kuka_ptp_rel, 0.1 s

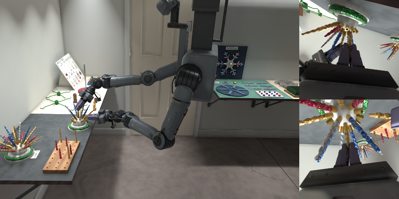R joints 59 -14 2 28 -35 -48 -12, 755 69 905, 41 59 -69, -82 57 -1, 10. L joints 11 8 -35 91 27 -23 17, 649 95 869, 97 -7 -21, 4 99 -13, 10. Torso joints 388. Base. Camera -51 1368 1594, 22 -90 -39, -97 -25 3

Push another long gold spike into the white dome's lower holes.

R: PTP_REL {A1 0.11, A2 0.01, A3 0.04, A4 -0.16, A5 0.05, A6 0.05, A7 -0.08}
R: GRIP(0.0)
L: PTP_REL {A1 0.03, A2 -0.52, A3 -0.27, A4 -1.10, A5 0.47, A6 1.95, A7 0.26}
L: GRIP(0.0)
